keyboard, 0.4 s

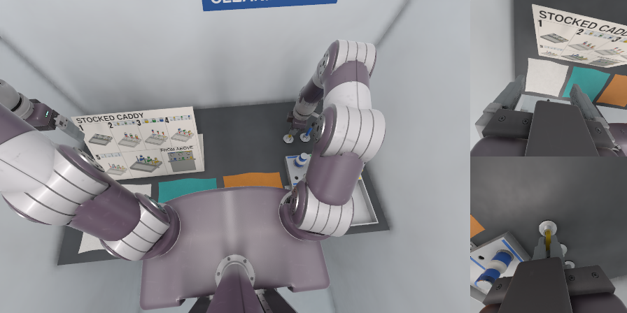R 255 775 470, -1 100 0, 17 1 99, 11. L -499 513 287, 0 100 0, 100 0 10, 94. Base. Head -6 66. Camera 855, 0 91 41, 100 0 0

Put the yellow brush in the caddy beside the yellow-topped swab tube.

R> r24 s1 x11
